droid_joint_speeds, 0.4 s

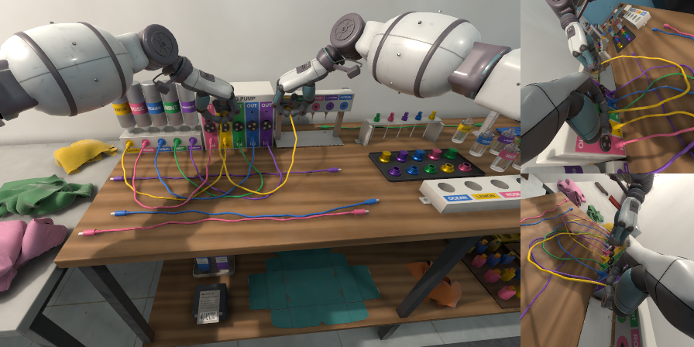R joints 130 37 -90 66 123 -62 -64, 937 -151 937, 19 6 -98, 12 99 9, 0, tips 24 49 134, 28 68 136, 9 54 89. L joints 128 33 -88 74 110 -54 -48, 926 56 928, 24 -4 -97, -19 98 -9, 0, tips 23 -50 133, 28 -67 137, 9 -54 85. Torso joints 286. Base. Head -5 38. Camera 261 -7 1247, 78 -6 -62, -8 -100 0

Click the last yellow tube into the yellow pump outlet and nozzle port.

[0.00, 0.00, 0.00, 0.00, 0.00, 0.00, 0.00, 1.00, 0.000, 0.000, 0.000, 0.000, 0.000, 0.000, 0.000, 0.000, 0.000, 0.00, -0.01, 0.01, -0.02, 0.00, -0.01, -0.01, 1.00, 0.000, -0.006, -0.003, 0.002, 0.005, -0.003, 0.000, -0.003, -0.004, 0.000, 0.000, 0.000, 0.000, 0.00, 0.00]
